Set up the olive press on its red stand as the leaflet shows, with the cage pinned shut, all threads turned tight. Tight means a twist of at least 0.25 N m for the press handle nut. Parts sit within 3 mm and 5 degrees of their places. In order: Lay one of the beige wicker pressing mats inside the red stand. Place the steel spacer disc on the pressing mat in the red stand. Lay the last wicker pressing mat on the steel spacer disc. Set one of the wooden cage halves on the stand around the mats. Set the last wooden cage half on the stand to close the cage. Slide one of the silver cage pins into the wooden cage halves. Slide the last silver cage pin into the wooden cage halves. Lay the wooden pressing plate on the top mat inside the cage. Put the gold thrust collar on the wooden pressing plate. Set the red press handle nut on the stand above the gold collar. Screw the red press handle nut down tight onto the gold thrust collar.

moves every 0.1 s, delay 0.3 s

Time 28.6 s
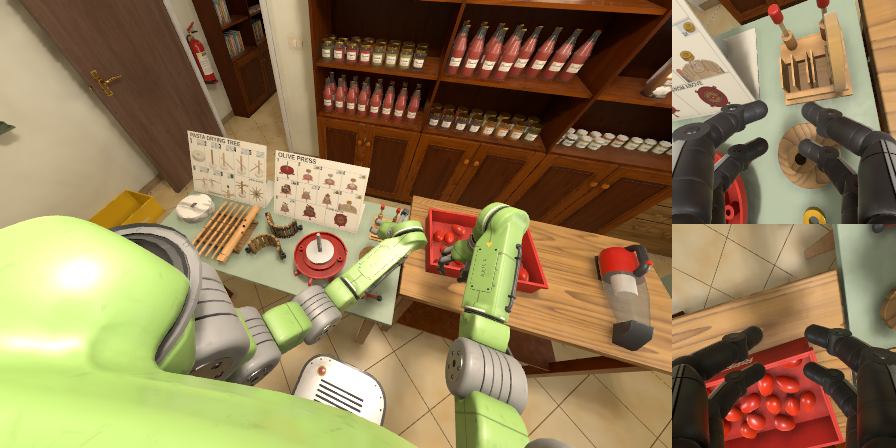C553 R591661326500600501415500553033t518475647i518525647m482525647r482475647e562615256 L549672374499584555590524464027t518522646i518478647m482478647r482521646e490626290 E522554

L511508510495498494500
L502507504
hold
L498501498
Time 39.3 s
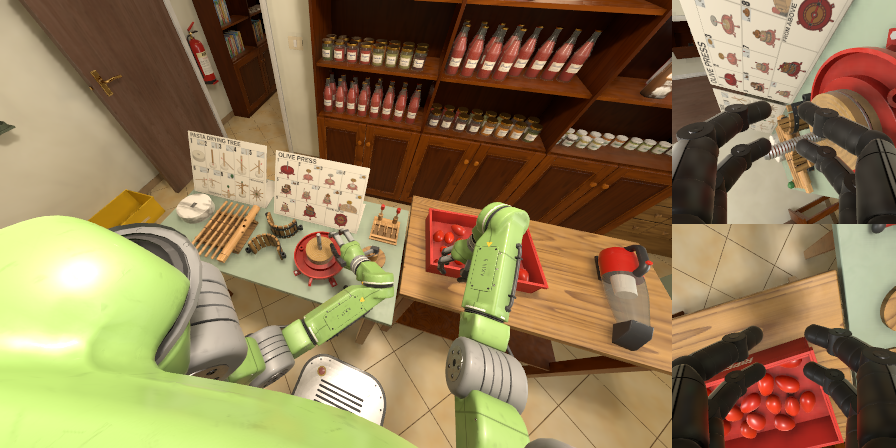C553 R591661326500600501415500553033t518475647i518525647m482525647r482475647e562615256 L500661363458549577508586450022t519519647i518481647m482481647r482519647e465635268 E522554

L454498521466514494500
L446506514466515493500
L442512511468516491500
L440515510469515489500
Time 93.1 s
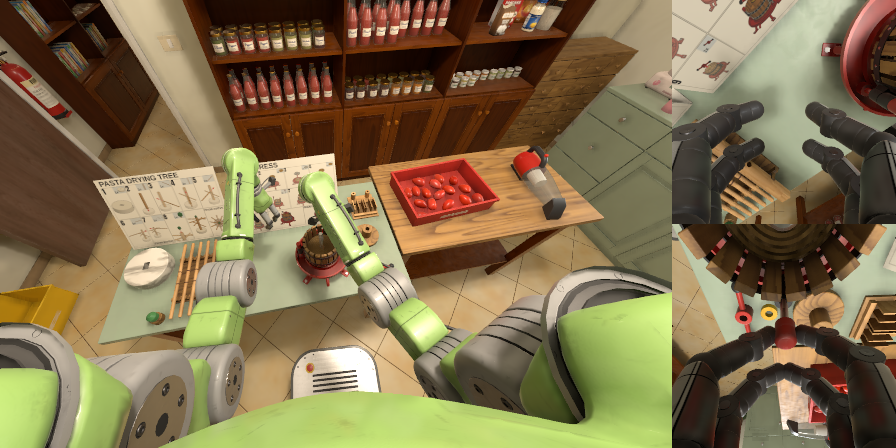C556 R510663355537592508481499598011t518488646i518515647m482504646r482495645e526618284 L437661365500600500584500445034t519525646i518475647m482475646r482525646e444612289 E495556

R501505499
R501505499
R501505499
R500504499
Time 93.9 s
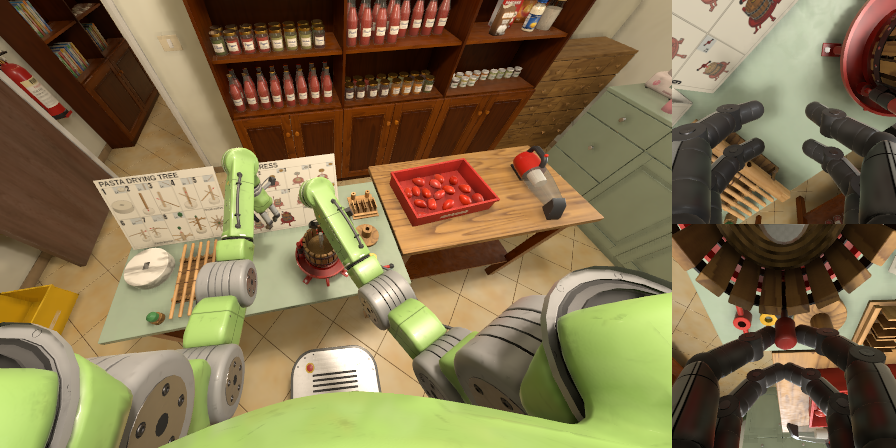C556 R510668355537592508481499598011t518488646i518515647m482504646r482495645e526621284 L437661365500600500584500445034t519525646i518475647m482475646r482525646e444612289 E495556

R500505500
R499503500
hold
R500500499
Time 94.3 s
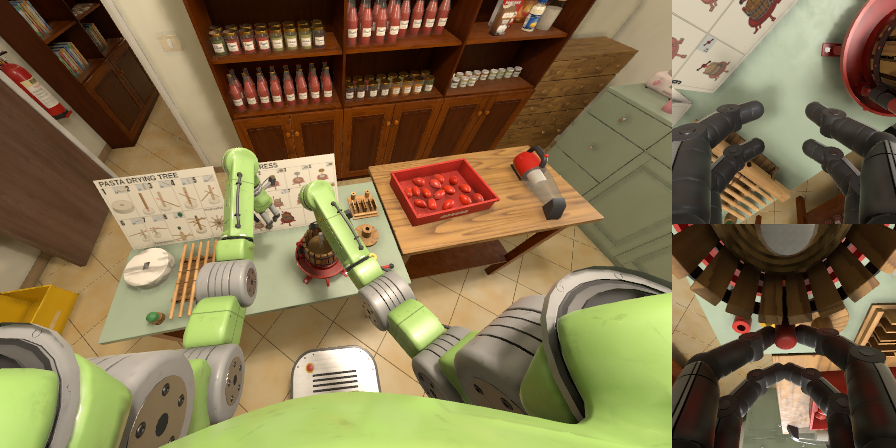C556 R510670355537592508481499598011t518488647i518515647m482504646r482495645e526622284 L437661365500600500584500445034t519525646i518475647m482475646r482525646e444612289 E495556

Rt501520490i499470484m500474484
hold
Rt500512494i499481492m500483491r500517491 L497499498500499500500
Rt499502499i500497499m500497499r500503499 L487499496500497500500
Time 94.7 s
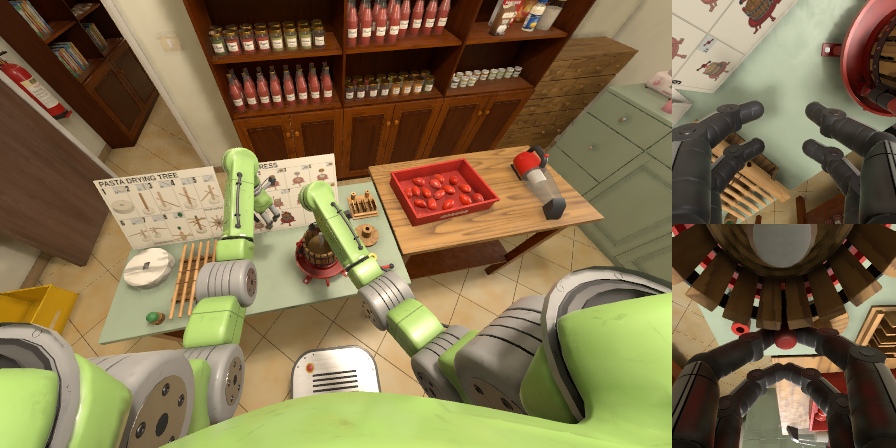C556 R510671355537592508481499598011t518488647i518515647m482504646r482495645e526622284 L437661365500600500584500445034t519525646i518475647m482475646r482525646e444612289 E495556

Rt499499500i500501500m500501500r500499500 L474499493500494500500
R500498499t500499500i500502500m500501500r500499500 L459500490500490500500
Rt500499500i500501500m500501500r500499500 L451500488500488500500
Rt500498500i500502500m500502500r500498500 L450499488500488500500
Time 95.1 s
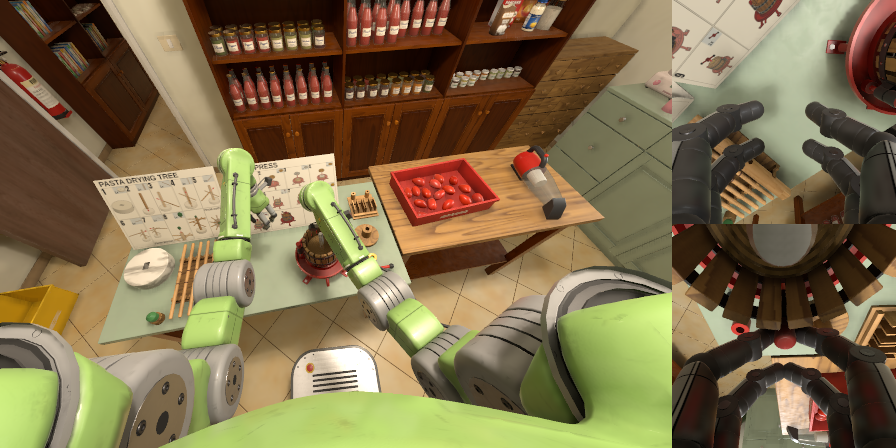C556 R509671355537592508481499598014t518486647i518517647m482506646r482493646e526622284 L431661364500600500586500449034t519525646i518475647m482475646r482525646e442611288 E495556

R501495499t500493500i500506500m500510500r500490500 L456499490500490501500
R502486499t500493500i500507500m500513500r500488500 L468499492500492501500
R507485504498497502500t501499499i500501499m500508500r500493500 L481499495500495501500
R518497516494490507500t501496499i500504499m500509500r500492500
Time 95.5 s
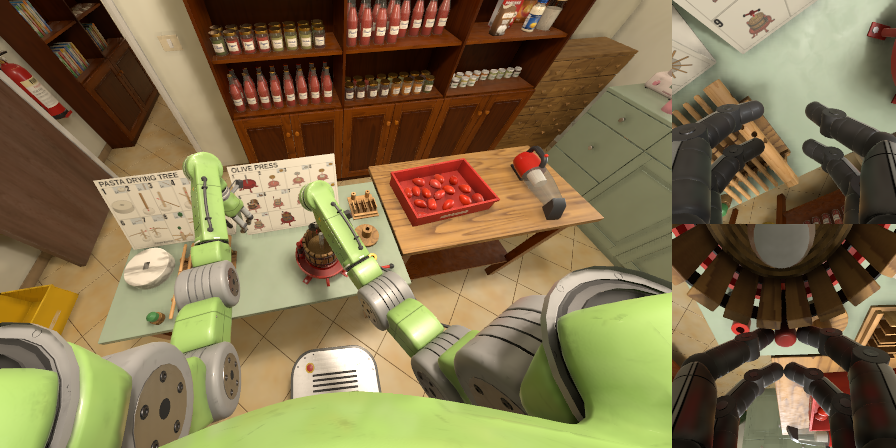C556 R510670355537592508481499598020t518483647i518520647m482509646r482490646e527622284 L410661359501600500594499465034t519525646i518475647m482475646r482525646e434611287 E495556

R530512527492483512500t500491500i500509500m500511500r500489500 L500499499
R538524536491477516500t500491500i500508500m500511500
R541530539491475517500i500504500m500507500
R537529535494477517500t500499500i500499500
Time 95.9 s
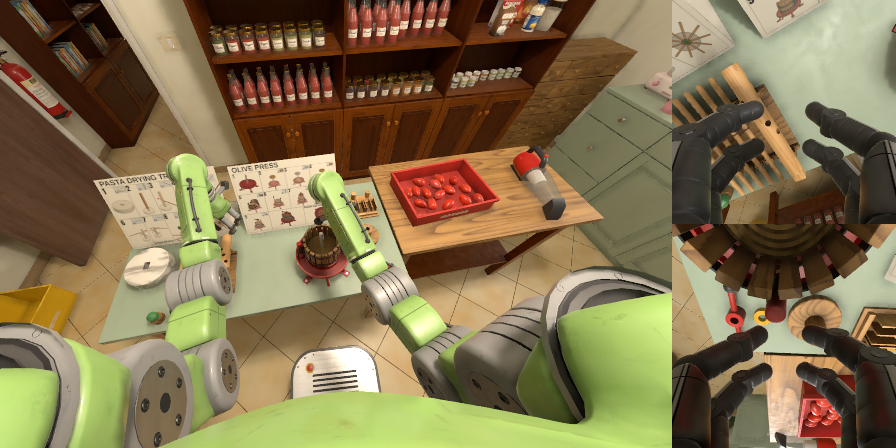C556 R516669362527596505467504594034t519476646i518526646m482522646r482478646e531621289 L405661358500600500595500469034t519525646i518475647m482475646r482525646e432610287 E495556

R529525527497482514500i500499500
R517521515500489508500
R507515505501495504500
R501507499
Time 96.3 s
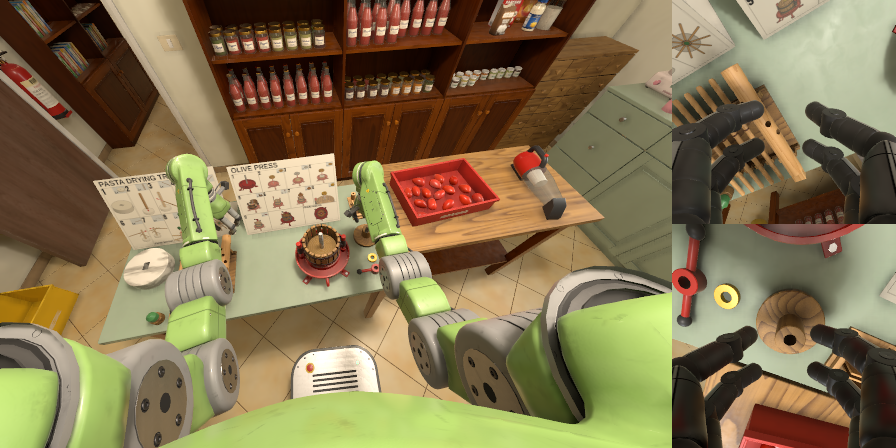C556 R530682376503600499438503578042t518471646i518529646m482529646r482471646e540620300 L404661358500600500595500469034t519525646i518475647m482475646r482525646e431610286 E495556

R500501498
hold
hold
hold
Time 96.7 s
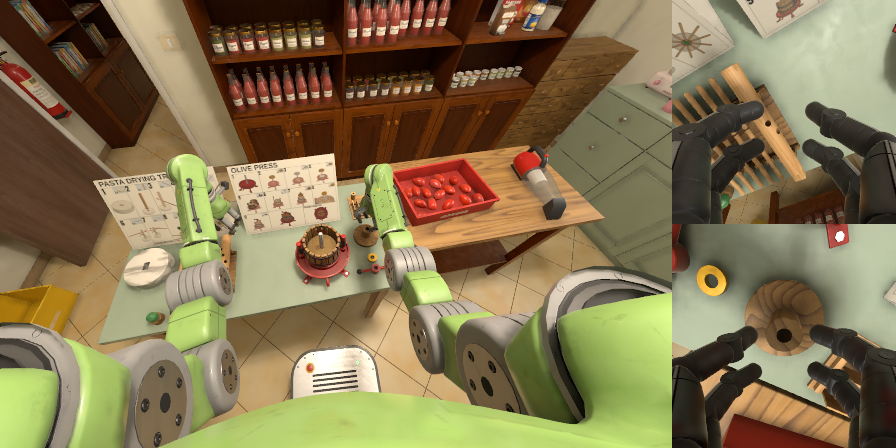C556 R532686378500600500434500575042t518471646i518529646m482529646r482471646e542620301 L404661358500600500595500469034t519525646i518475647m482475646r482525646e432610286 E495556

L501499499
R501500499 L502499499
hold
hold
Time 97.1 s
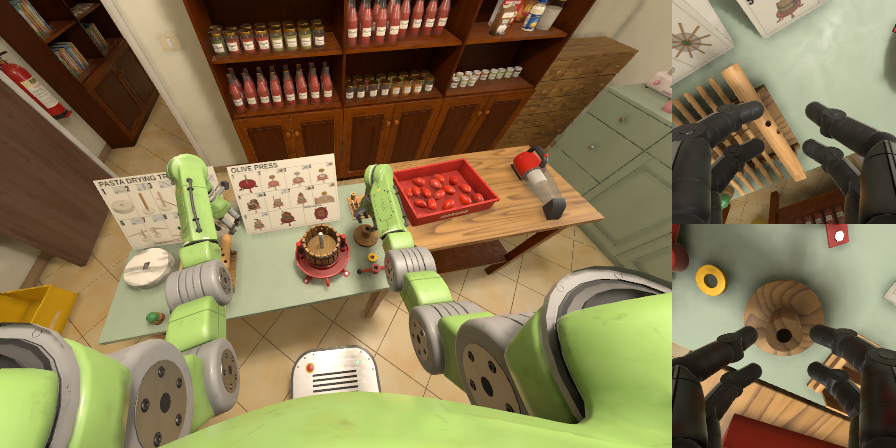C556 R532686378500600500434500575042t518471646i518529646m482529646r482471646e541621301 L404661358500600500595500469034t519525646i518475647m482475646r482525646e432610286 E495556

R500508499
R500517498
R500521498
R500520499t500502500i500498500m500498500r500502500
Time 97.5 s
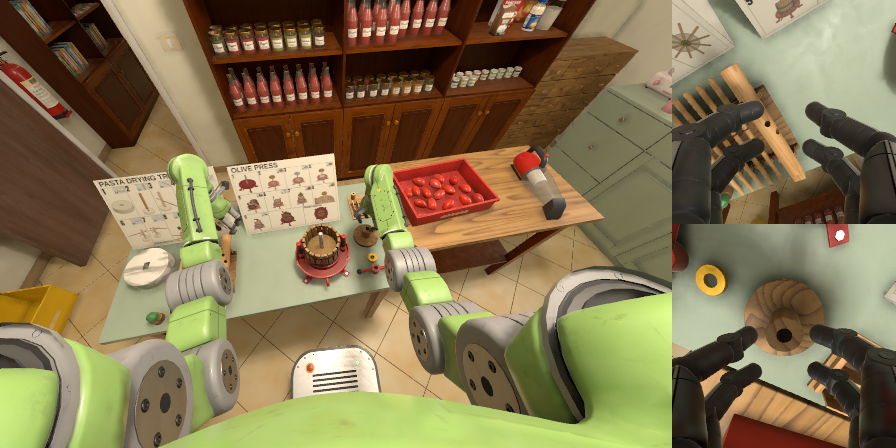C556 R532688379500600500434500575042t518471646i518529646m482529646r482471646e541621302 L405661358500600500595500469034t519525646i518475647m482475646r482525646e432610287 E495556

R500518499t500505500i500495500m500495500r500504500
R501514499r500504500
R501508498t500505500i500495500m500496500r500504500
Rt500505500i500495500m500496500r500504500
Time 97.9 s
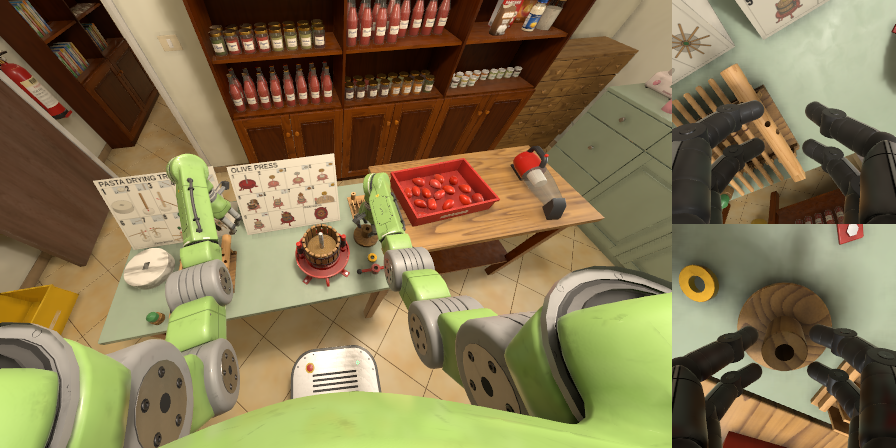C556 R532697378500600499434500575038t518473646i518527646m482527646r482473646e541622302 L405661358500600500595500469034t519525646i518475647m482475646r482525646e432610286 E495556

Rt500505500i500495500m500496500r500504500
Rt500505500i500495500m500496500r500504500
Rt500499500i500495500m500501500r500504500
Rt500499500i500501500m500501500r500504500
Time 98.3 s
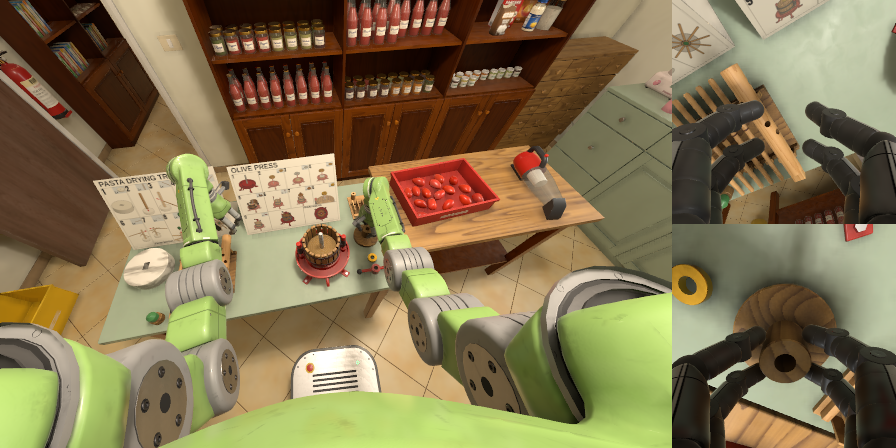C556 R532699378500600500434500575026t518480646i518522647m482522646r482478646e541623302 L405661358500600500595500469034t519525646i518475647m482475646r482525646e432610286 E495556

Rt500501500i500499500m500499500r500500501
Rt500515495i500480492m500479493r500518493
Rt500525489i500465483m500465484r500532484
Rt500521490i500469485m500470486r500530485
Rt499523489i500467482m500468483r500534482
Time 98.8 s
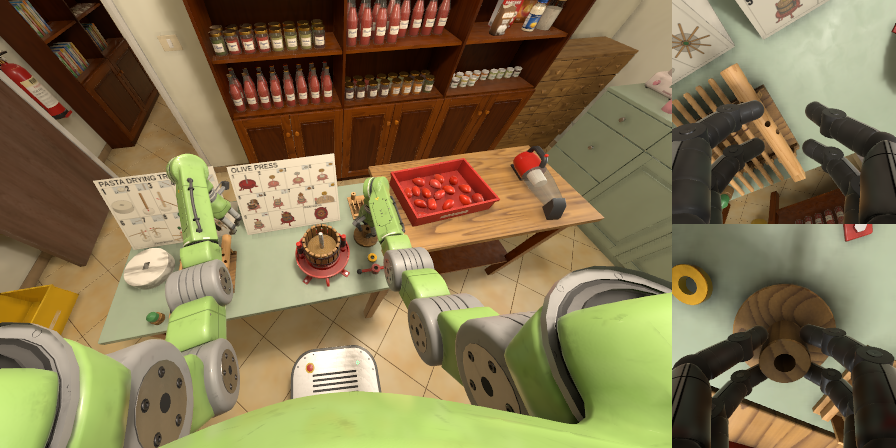C556 R532699378500600500434500575020t519482646i518519646m482520646r482481646e541623302 L405661358500600500595500469034t519525646i518475647m482475646r482525646e432610286 E495556

R500498499t499522489
R500497499
hold
R500498499
hold
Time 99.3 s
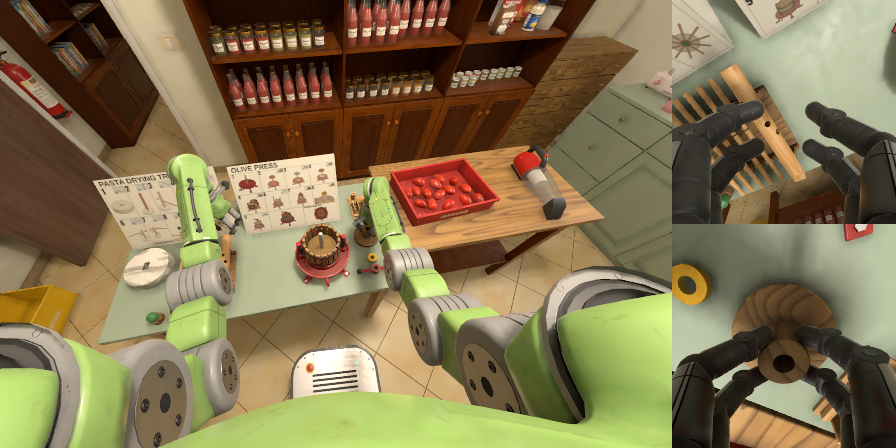C556 R532699378500600500434500575016t520485645i518517646m482517646r482482646e541623302 L405661358500600500595500469034t519525646i518475647m482475646r482525646e432610286 E495556

hold
R500489499
R499478498
R495466495500502499500t498523489i500465481m501467482r500535480
R490457492500504499500t498526486i501461476m501463478r501539476
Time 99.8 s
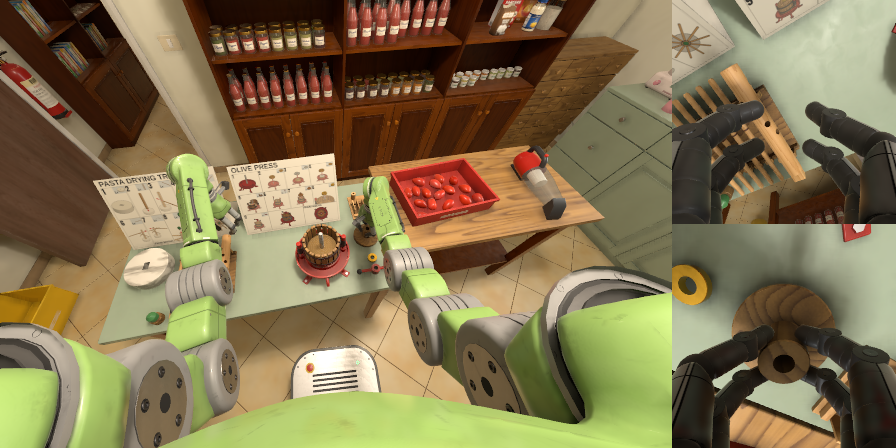C556 R532697378500600500434500575015t520485645i518517646m482517646r482482646e541622302 L405661358500600500595500469034t519525646i518475647m482475646r482525646e432610286 E495556

R484449490500505500500t498529484i501458472m501459474r501543472
R481445488499506500500t498530483i501456470m501457472r501544470
R479442487499507500500i501456470r501544470
R478443486499507500500i501456470
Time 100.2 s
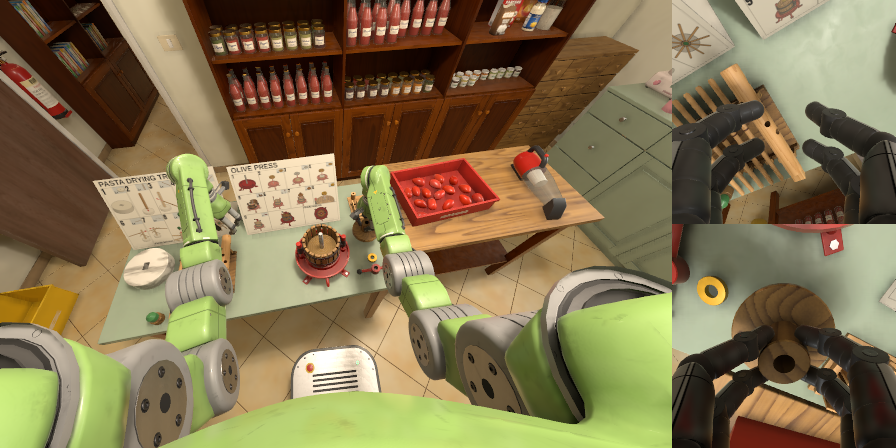C556 R528679376500600501438500578015t520485645i518517646m482517645r482483645e540621298 L405661358500600500595500469034t519525646i518475647m482475646r482525646e432610286 E495556

R475444484499508500500t498529483i501456470r501543472
R471447482499509500500
R466451480499511500500
R462458477499513500500
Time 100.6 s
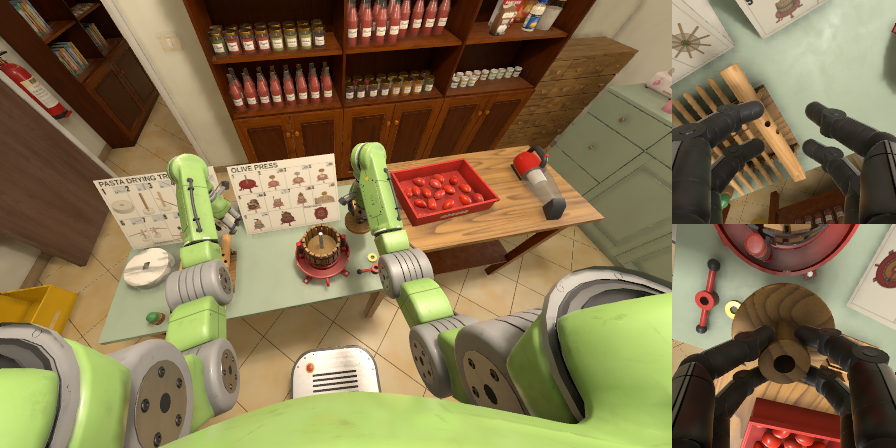C556 R518655370500600501447499585014t520486645i518517646m482517645r482483645e536614297 L405661358500600500595500469034t519525646i518475647m482475646r482525646e432610286 E495556

R457473473499514500500
R454490470499515500500
R458504473499514501500
R467513478499511501500i501456470m501457471r501543471
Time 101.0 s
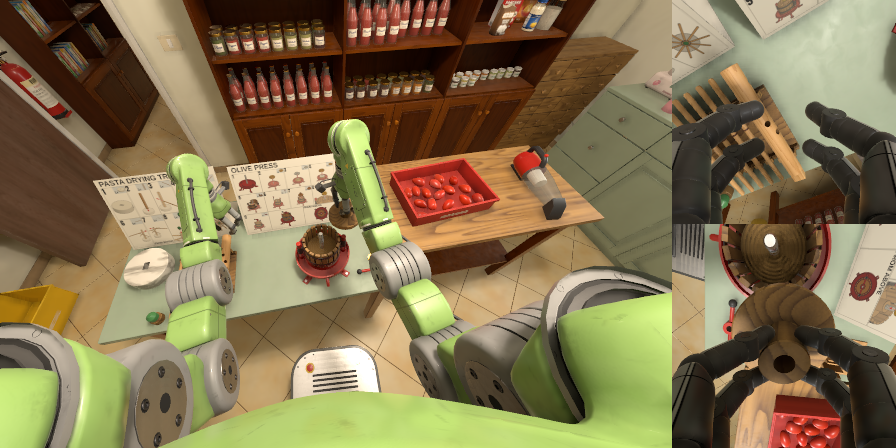C556 R501638360501600501463499593014t520486645i518516646m482517645r482483645e529604293 L405661358500600500595500469034t519525646i518475647m482475646r482525646e432610287 E495556

R480516486500507500500
R491513493500503500500
R498507497500501501500
hold
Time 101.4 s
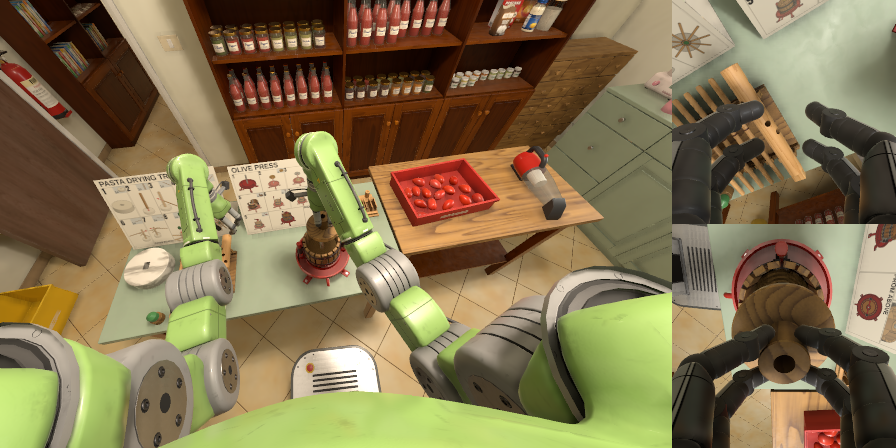C556 R487643351501600500480500598014t520486645i518516646m482517645r482483645e524608289 L405661358500600500595500469034t519525646i518475647m482475646r482525646e432610287 E495556

Ri501456470m501457471r501543471
R501499499i501456470m501457471r501543471
Ri501456470m501457471r501543471
Ri501456470m501457471r501543471
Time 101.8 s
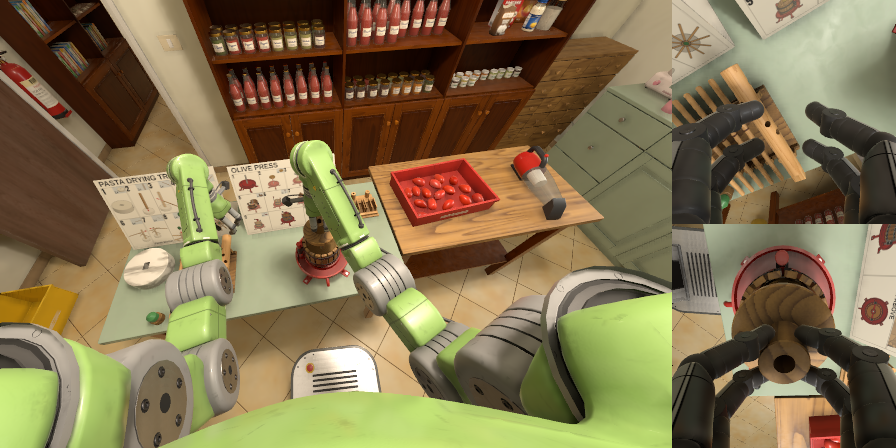C556 R486645351500600500481500598014t520486645i518516646m482517645r482483645e524610289 L405661358500600500595500469034t519525646i518475647m482475646r482525646e432610287 E495556

Ri501456470m501457471r501543471
Ri502456470m502457471r502543471
Ri502456470m502457471r502543471
Ri502456470m502457471r502543471
R502500498i502456470m502457471r502543471
Ri502456470m502457471r502543471
R502500498i502456470m502457471r502543471
Ri502456470m502457471r502543471
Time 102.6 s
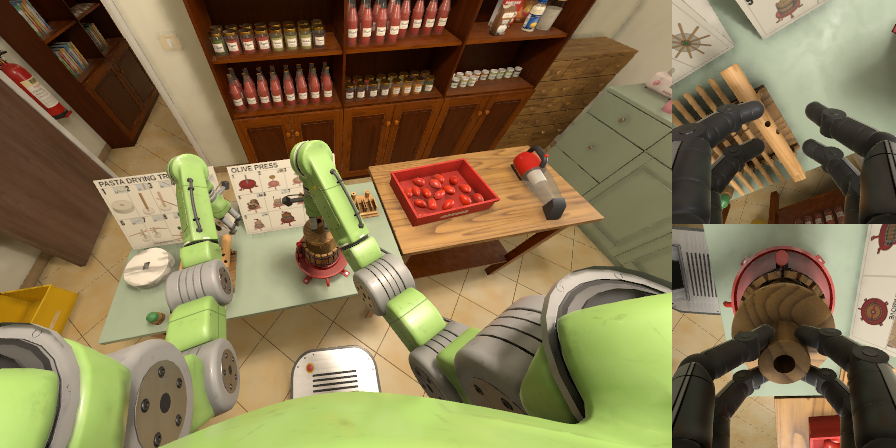C556 R486645351500600500480500598014t520486645i518516646m482517645r482483645e524610289 L405661358500600500595500469034t519525646i518475647m482475646r482525646e432610287 E495556

Ri502456470m502457471r502543471
Ri502456470m502457471r502543471
R502501499i502456470m502457471r502543471
R502506499i502456470m502457471r502543471
R502509498501501501500i502456470m502457471r502543471
R501509499i502456470m502457471r502543471e501508499
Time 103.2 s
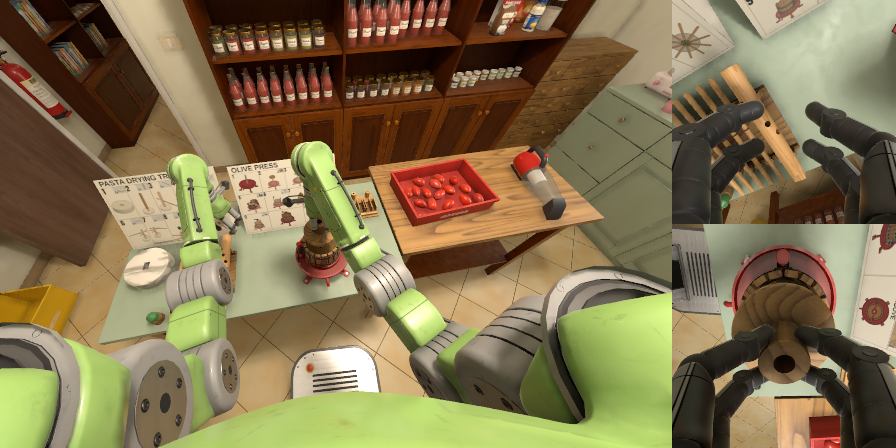C556 R486645350500600500480500598014t520486645i518516646m482517645r482483645e524611288 L405661358500600500595500469034t519525646i518475647m482475646r482525646e432610287 E495556

R501512499i502456470m502457471r502543471e501505499
R501517499i502456470m502457471r502543471e501505498
R501524498i502456470m502457471r502543471
R501530498i502456470m502457471r502543471
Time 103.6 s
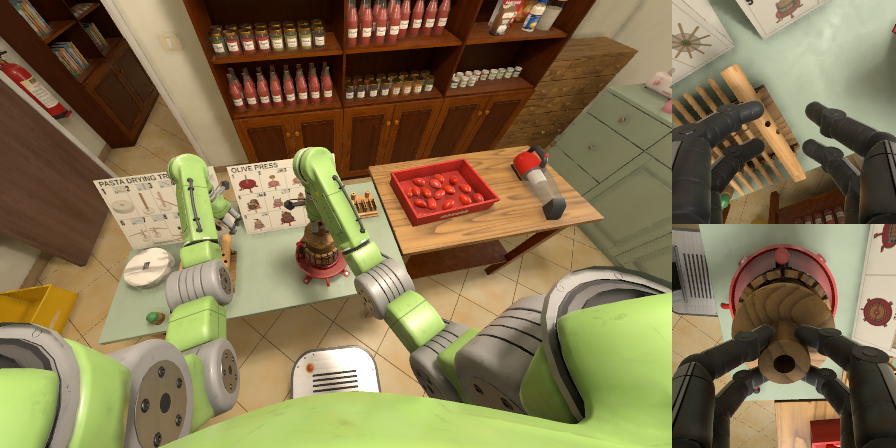C556 R486650351500600501481499598014t520486645i518516646m482517645r482483645e524614288 L405661358500600500595500469034t519525646i518475647m482475646r482525646e432610287 E495556

R501532499t497528483i502456470m502457471r502543471
R501529499i502456470m502457471r502543471
R502522499i502456470m502457471r502543471
R502515498i502456470m502457471r503543471
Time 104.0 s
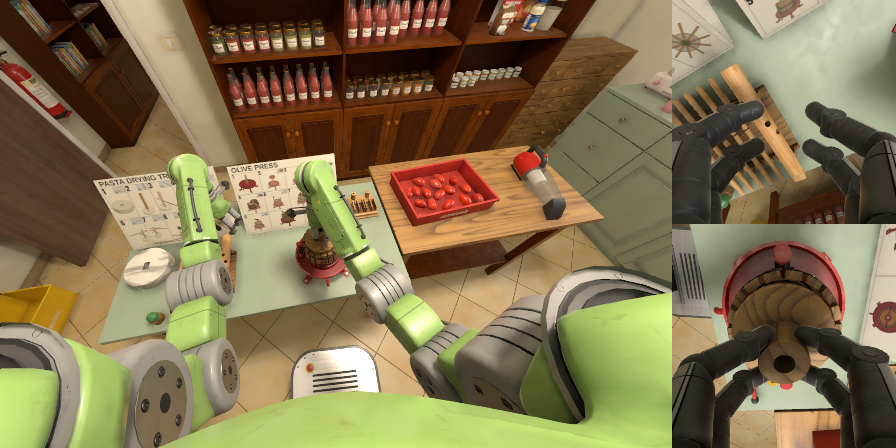C556 R486662350500600501481499598014t520486645i518516646m482517645r482483645e525621286 L405661358500600500595500469034t519525646i518475647m482475646r482525646e432610287 E495556

R501507499i503456470m503457471r503543471
Ri503456470m503457471r503543471
R501499499i503456470m503457471r503543471
Ri503456470m503457471r503543471
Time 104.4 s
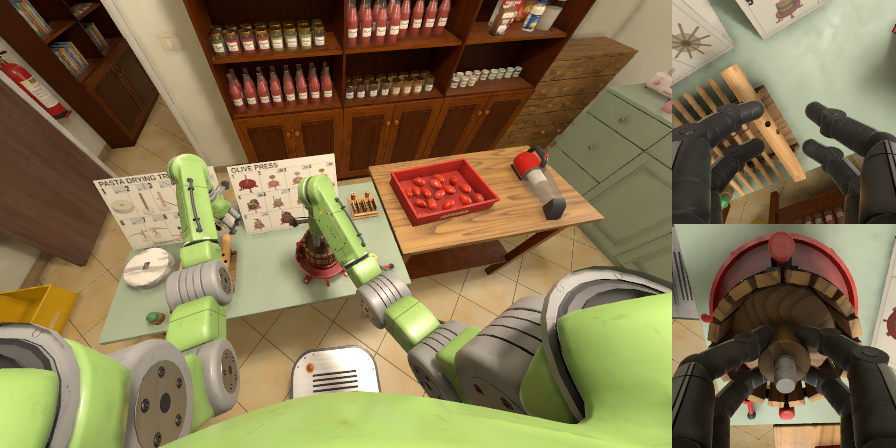C556 R486671350500600501481499598014t519486645i518517646m482518645r482483645e526624285 L405661358500600500595500469034t519525646i518475647m482475646r482525646e432610287 E495556

Ri503456470m503457470r503543471
Rt499515493i502475488m502475488r502524488
Rt500501500i500499500m500499500r500501500
Rt500499500i500501500m500501500r500499500
Rt500499500i500501500m500501500r500499500
Rt499499500i500501500m500501500r500499500
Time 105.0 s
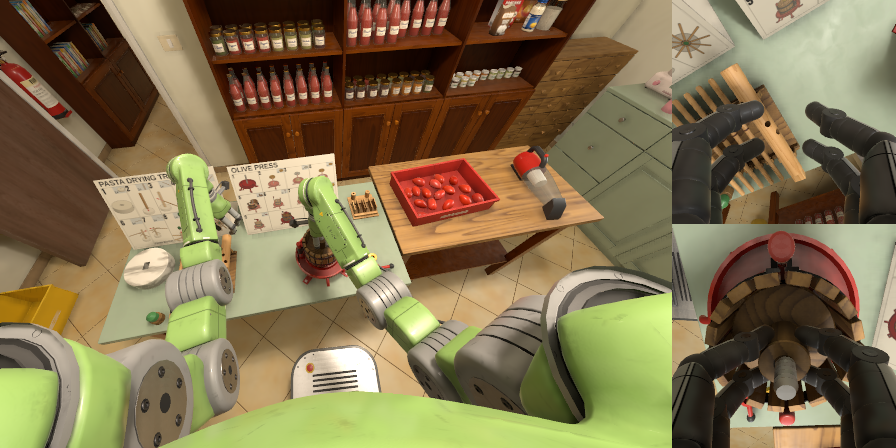C556 R486671350500600501481499598015t520485645i518517646m482518646r482482646e526624285 L405661358500600500595500469034t519525646i518475647m482475646r482525646e432610287 E495556

Rt499498500i500501500m500502500r500499500
Rt499491500i500508500m500508500r500493500
Rt499489500i500509500m500509500r500491500
Rm500507500r500493500
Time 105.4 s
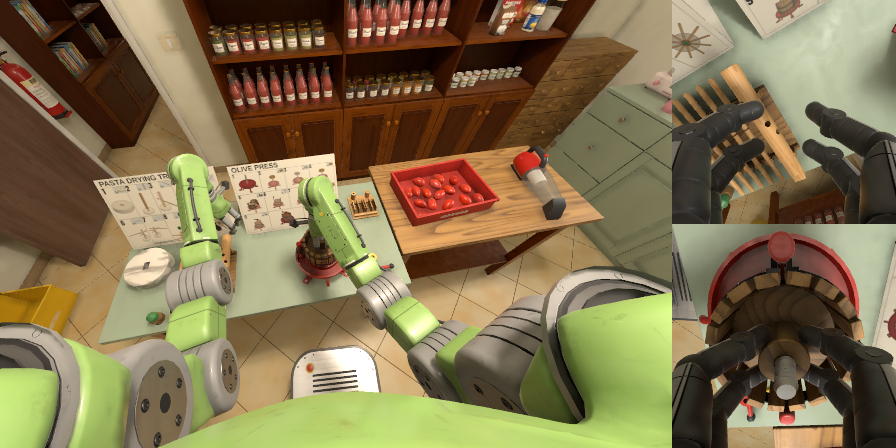C556 R486671350500600501481499598022t519482646i518520646m482521646r482479646e526624285 L405661358500600500595500469034t519525646i518475647m482475646r482525646e432610287 E495556

Rt500497500i500503500m500501500r500498500
hold
Rt500501500i500499500
hold
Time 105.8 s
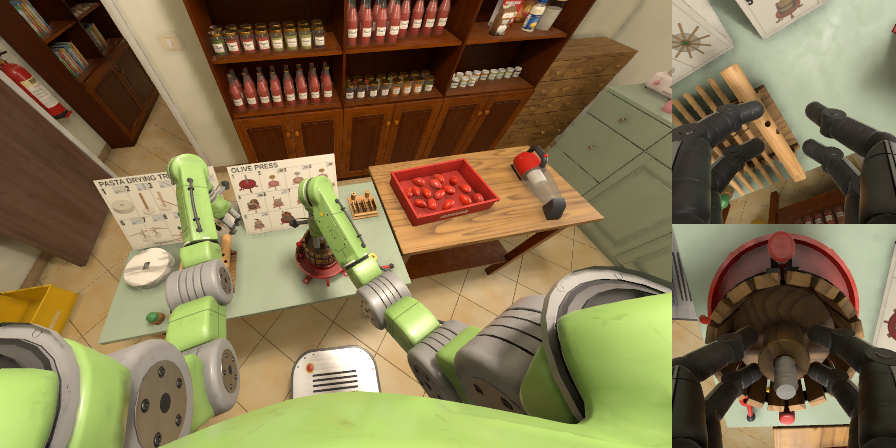C556 R486671350500600501481499598040t519472646i518528646m482528646r482472646e526624285 L405661358500600500595500469034t519525646i518475647m482475646r482525646e432610287 E495556

hold
R501494499
R501485499
R502475499
R502464499500499499500
R514468499500492499500i500498500m500498500r500502500
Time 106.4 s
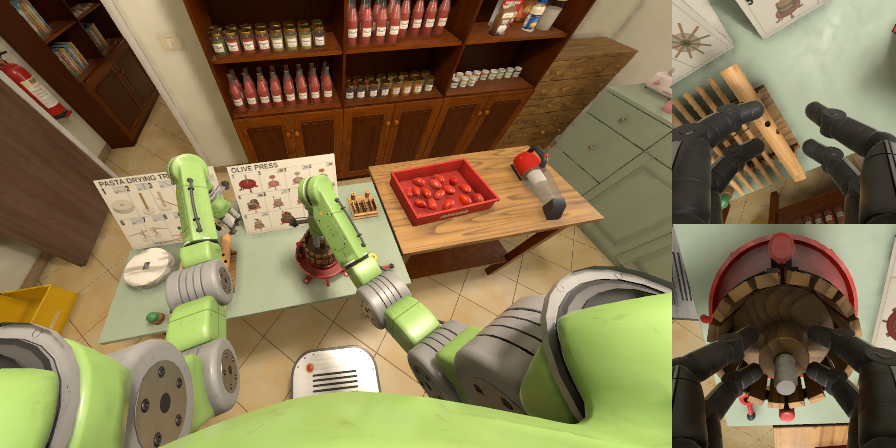C556 R486668350499600501481499598039t519472646i518527646m482528646r482472646e526623285 L405661358500600500595500469034t519525646i518475647m482475646r482525646e432610287 E495556

R533486500500480500500t500505499i500491498m500491498r500509498
R550501500499471500500t500501501i500497500m500498500r500502500
R557508500499466499500i500502501m500502501r500498501
R559510501499464499500t500498501i500505501
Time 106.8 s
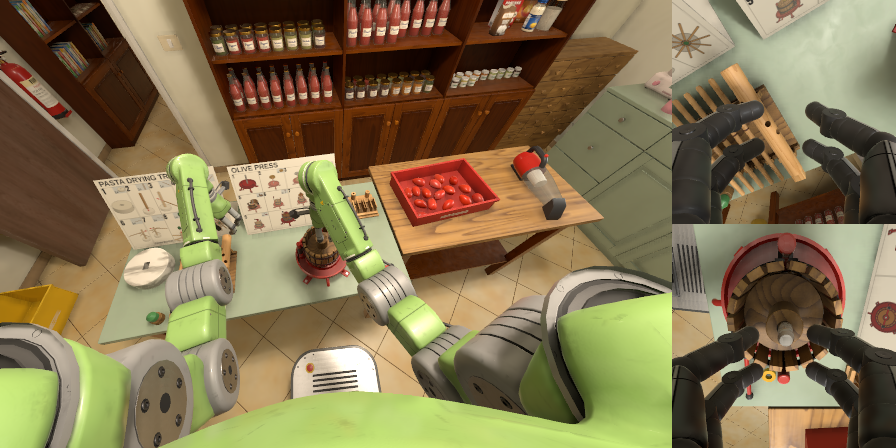C556 R493657351500600502467498594035t519473646i518525646m482525646r482475646e529618285 L405661358500600500595500469034t519525646i518475647m482475646r482525646e432610287 E495556

R558512501499464499500e521496489 Le500501501
R554518501500465499500
R548527500500465499500
R539539499500466498500
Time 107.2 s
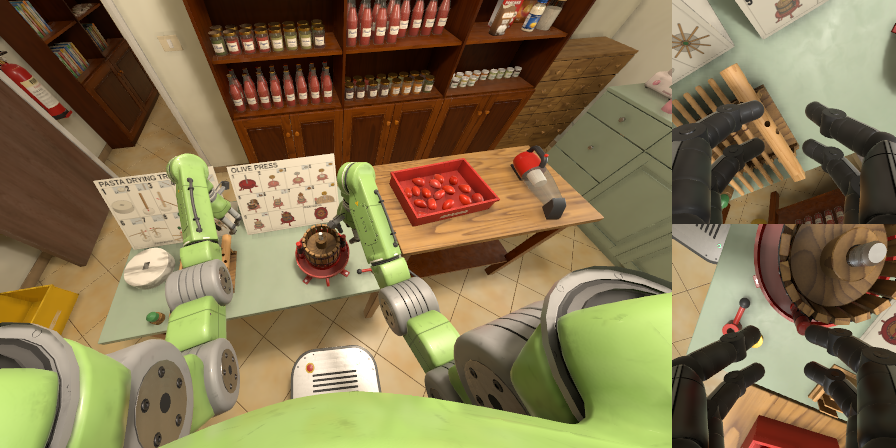C556 R517662351499600500424499565037t519473647i518526647m482526647r482473647e539619279 L405661358500600500595500469034t519525646i518475647m482475646r482525646e431611287 E495556

R527550500500469499500
R516553500500474499500
R510547499501480499500
R506537499501487500500
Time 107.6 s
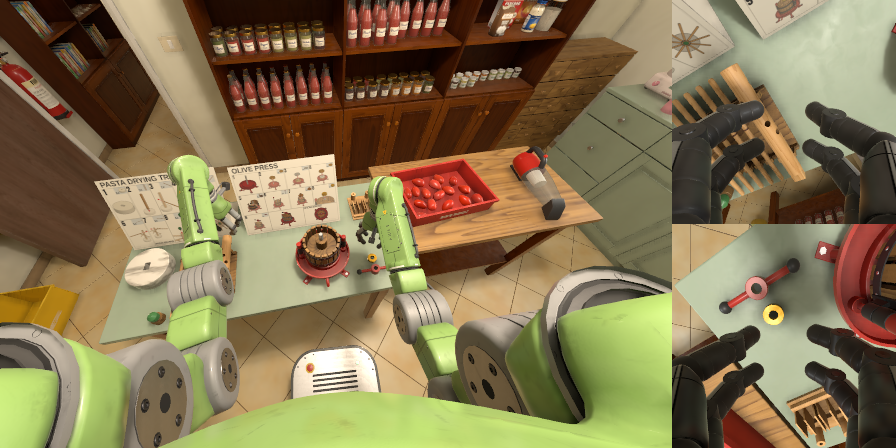C556 R534679352500600499402500520038t519473647i518527647m482527647r482473647e544624276 L405662359500600500595500469034t519525646i518475647m482475646r482525646e432612287 E495556

R503526499501493500500
R501515499
hold
hold
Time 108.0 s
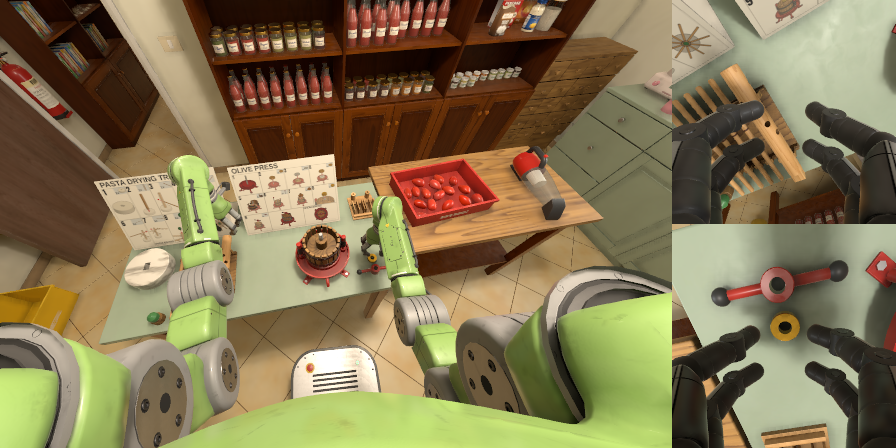C556 R537696352500600499400500498038t519473647i518527647m482527647r482473647e545628275 L405662358500600500595500469034t519525646i518475647m482475646r482525646e432612287 E495556

hold
R500500499
R500501499
R499509499
R499517499
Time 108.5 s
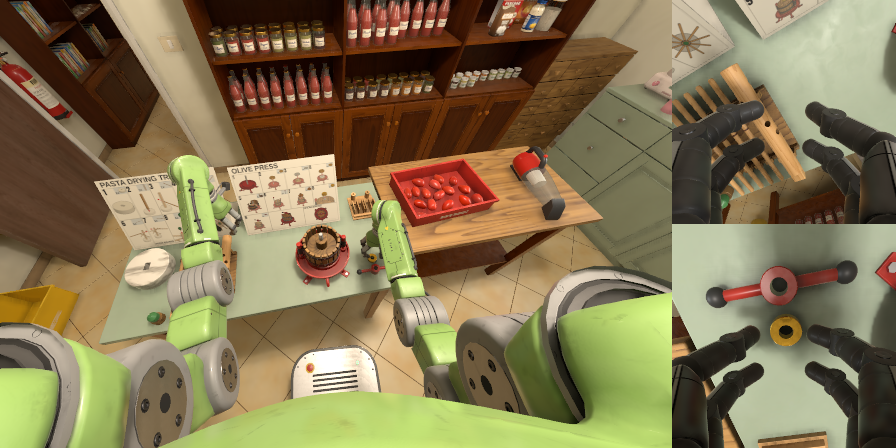C556 R537697352500600500400500498038t519473647i518527647m482527647r482473647e545629275 L405662358500600500595500469034t519525646i518475647m482475646r482525646e432612287 E495556

R499521499
R499520499t500503500i500497500m500497500r500503500
R500518499t500505500i500495500m500494500r500505500
R501515499t500505500i500495500r500506500
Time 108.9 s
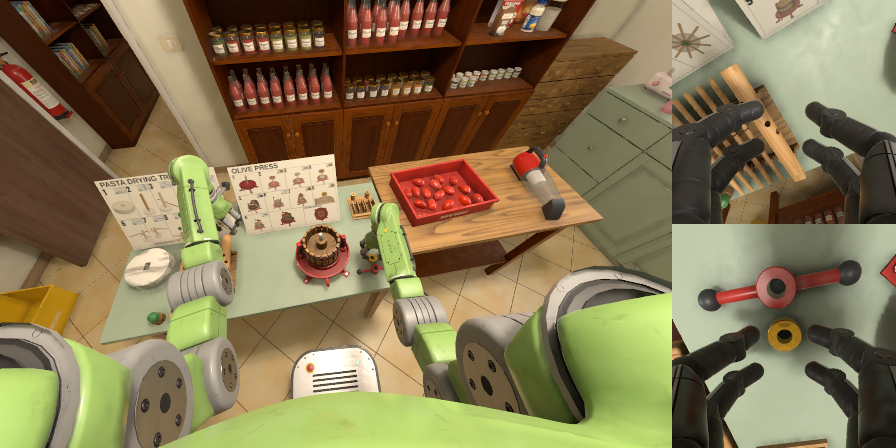C556 R537702352500600500400500498038t519473647i518527647m482527647r482473647e545630276 L405662358500600500595500469034t519525646i518475647m482475646r482525646e432612287 E495556

R501509498t500505500i500495500m500494500r500506500
Rt500505500i500495500m500494500r500506500
Rt500505500i500495500m500495500r500505500
Rt500505500i500495500m500494500r500506500
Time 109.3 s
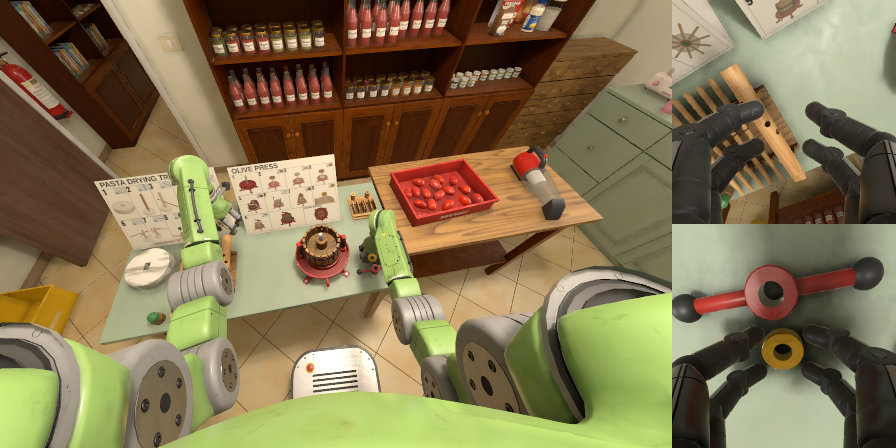C556 R537710352500600499400500498028t519478647i518522647m482521647r482478647e545632276 L405662358500600500595500469034t519525646i518475647m482475646r482525646e432612287 E495556

Rt500501500i500495500m500499500r500501500
Rt500504498i500494498m500493497r500507497
Rt500513495i500482493m500481492r500519492
Rt500521490i500472486m500471485r500529485
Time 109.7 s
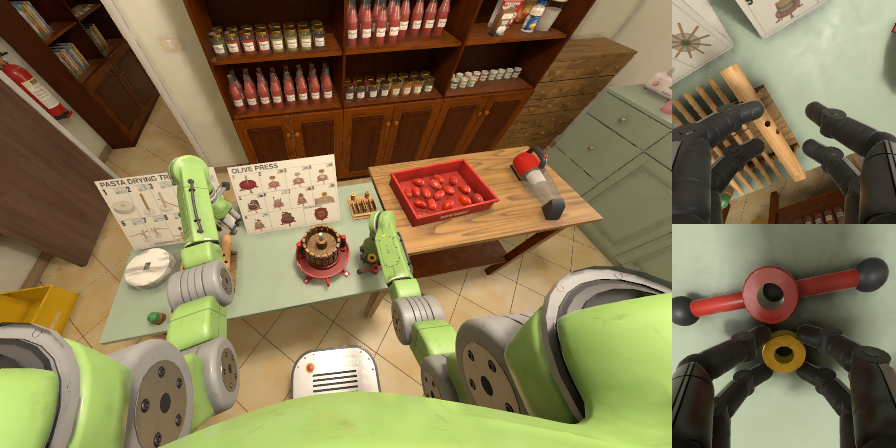C556 R537710352500600500400500498018t519483647i518518647m482518647r482483647e545632276 L405662358500600500595500469034t519525646i518475647m482475646r482525646e432612287 E495556

Rt499522489i500470484m500469484r500531484
hold
hold
Rt499519491
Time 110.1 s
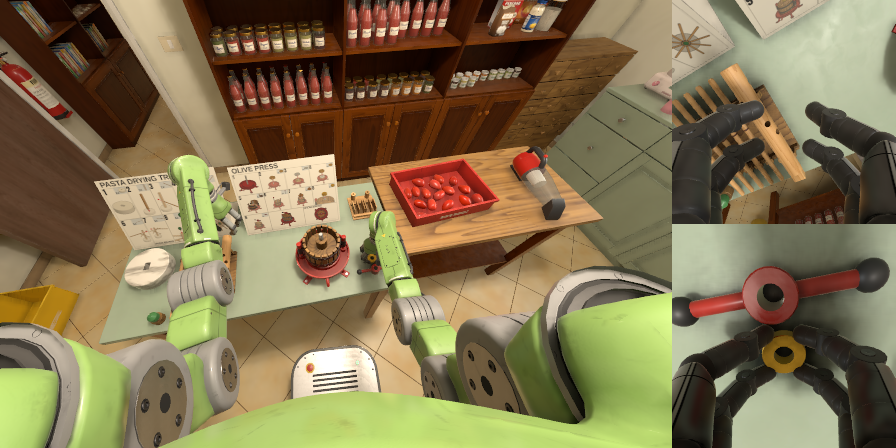C556 R537710352500600500400500498012t520486646i518515646m482515646r482486646e545632276 L405662358500600500595500469034t519525646i518475647m482475646r482525646e432612287 E495556

hold
R499498500
hold
R500499500
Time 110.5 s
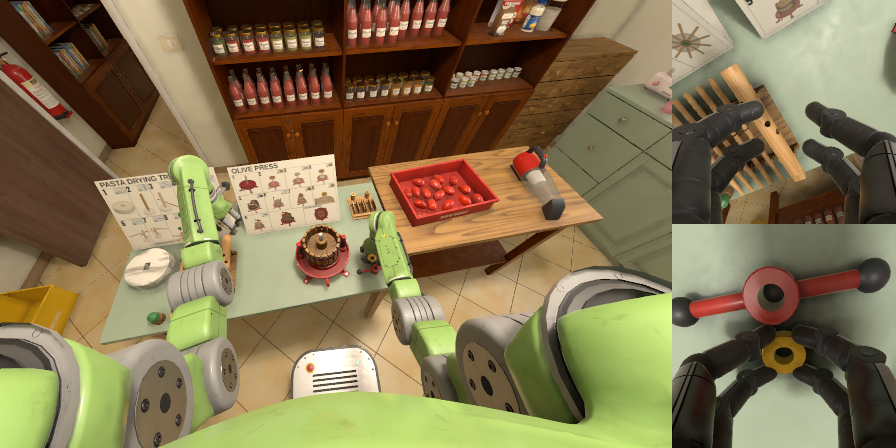C556 R537710352500600500400500498010t520488645i518514645m482514646r482486646e545632276 L405662358500600500595500469034t519525646i518475647m482475646r482525646e432612287 E495556

hold
hold
R500488499
R498475499
R490463499500502500500
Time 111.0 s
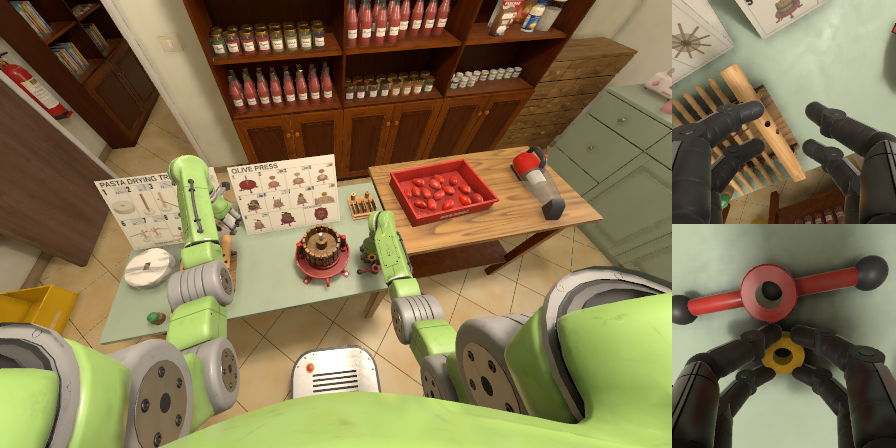C556 R536710352500600500400500498005t521491644i518513645m482514646r482485646e544632276 L405662358500600500595500469034t519525646i518475647m482475646r482525646e432612287 E495556

R482454498500504500500
R475446498500505500500
R470441499499506500500 L500499499
R467440499499507500500
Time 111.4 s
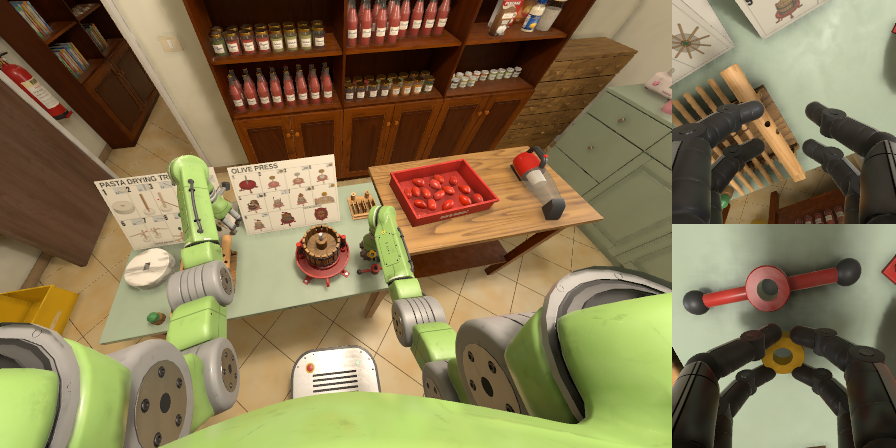C556 R533698352500600500400500500005t521491644i518513645m482514646r482485646e544629275 L405662358500600500595500469034t519525646i518475647m482475646r482525646e432612287 E495556

R465441499499507501500
R465442499499507501500
R463443499499507500500
R456452498499509500500
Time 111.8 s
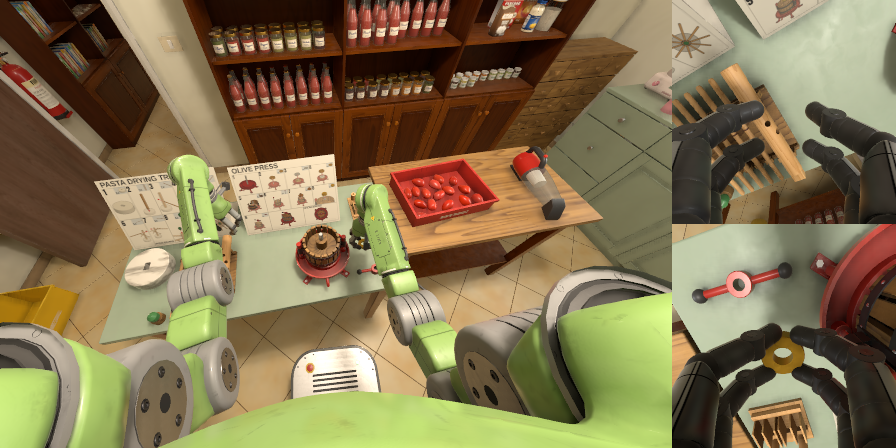C556 R520673352500600501400500509005t521491644i518513645m482514646r482485646e539621278 L405662358500600500595500469034t519525646i518475647m482475646r482525646e432611287 E495556

R450465498499510500500
R451489498500509500500e477486513 Le500501501
R457509498500508501500
R471517498500506501500
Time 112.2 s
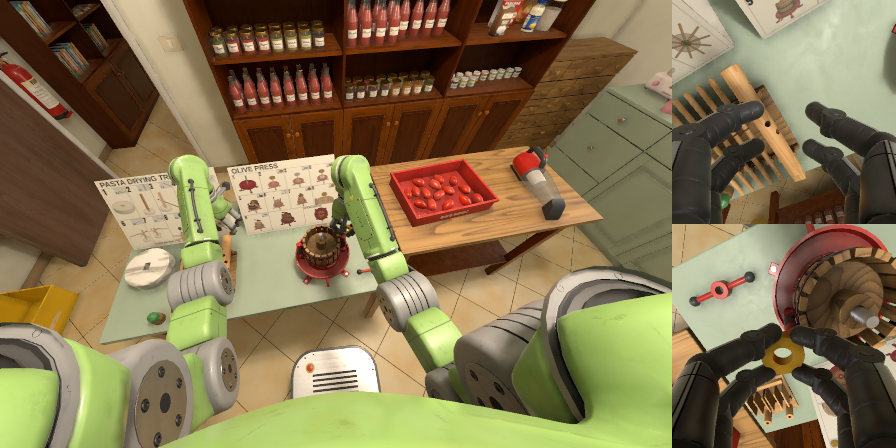C556 R502651351500600500402500522005t521491644i518513645m482514646r482485646e531611285 L405662358500600500595500469034t519525646i518475647m482475646r482525646e432611287 E495556

R486515499
R496509498501501501500
hold
hold
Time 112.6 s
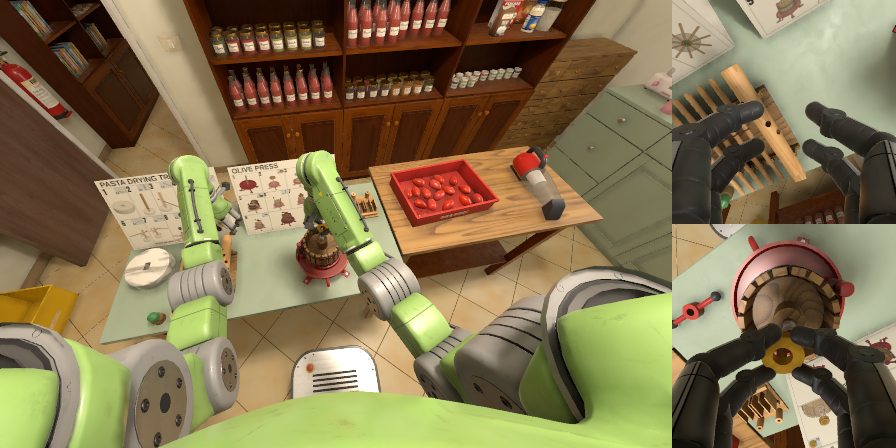C556 R486654351501600500405501532005t521491644i518513645m482514646r482485646e525612287 L405662358500600500595500469034t519525646i518475647m482475646r482525646e432612287 E495556

hold
hold
R501500500
hold
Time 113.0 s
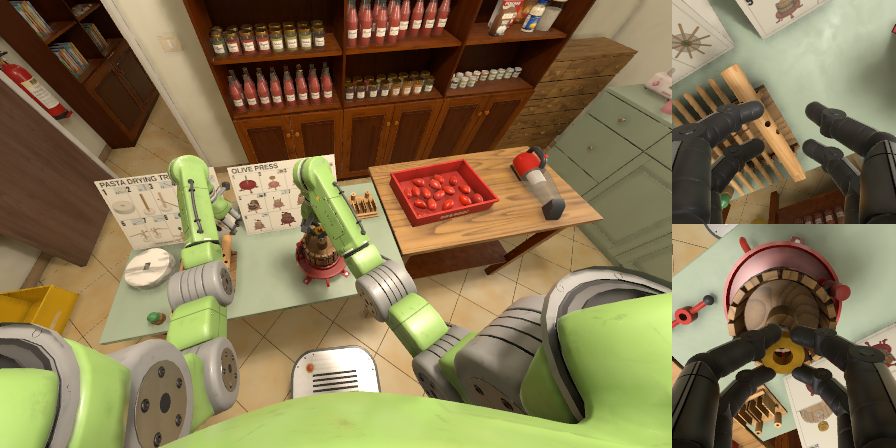C556 R485656351500600500405500532005t521491644i518513645m482514646r482485646e525613287 L405662358500600500595500469034t519525646i518475647m482475646r482525646e432612287 E495556

R502502499
R503506498
R503509498499500500500
R502510498
